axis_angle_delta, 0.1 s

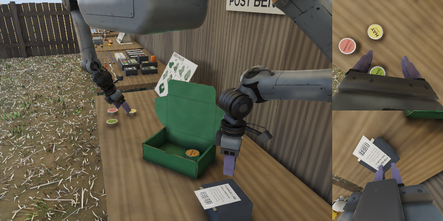R 181 -159 143, 0 -1 -100, 87 50 -1, 22. L 239 573 87, 49 5 -87, 10 -100 0, 79. Base. Camera -356 -536 611, 57 72 -40, 78 -63 -2

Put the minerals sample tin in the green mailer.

right position: 0.0 0.0 0.0
left position: 0.2 5.3 -0.4; rotation: 0.00 0.00 1.00 4.5
base: 0.0 0.0 0.0
